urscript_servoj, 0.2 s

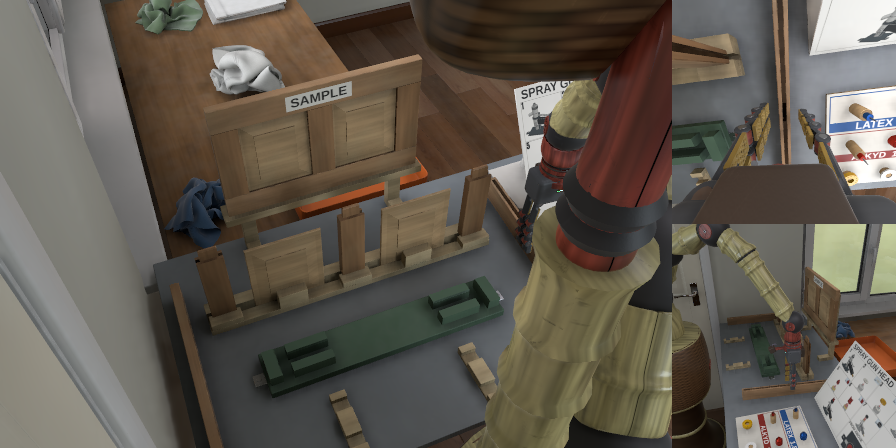R joints 28 29 29 84 0 38 -28, 566 -285 870, -1 1 -100, -2 -100 -1, 47. Torso joints 243. Camera -162 338 1841, 67 -18 -72, -29 -95 -4
servoj([0.4915, 0.5031, 0.5109, 1.4734, 0.0050, 0.6573, -0.4802])
rq_move(163)
set_torso([0.243])

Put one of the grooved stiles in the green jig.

servoj([0.4912, 0.5329, 0.5281, 1.4635, 0.0055, 0.6167, -0.4807])
